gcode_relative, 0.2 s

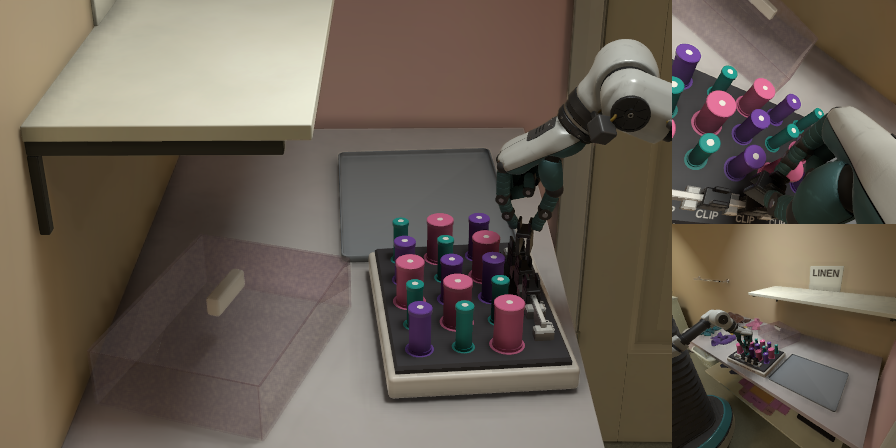R 421 -305 154, 0 -1 -100, 100 5 0, 5, tips 15 32 124, 16 60 125, 6 45 63, -10 42 56, -22 42 51. Base. Camera 262 957 826, 27 -84 -47, -95 -30 -3

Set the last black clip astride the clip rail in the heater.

G91 G1 X-13.9 Y27.8 Z-5.3 A0.2 B0.4 C7.5 S0.0
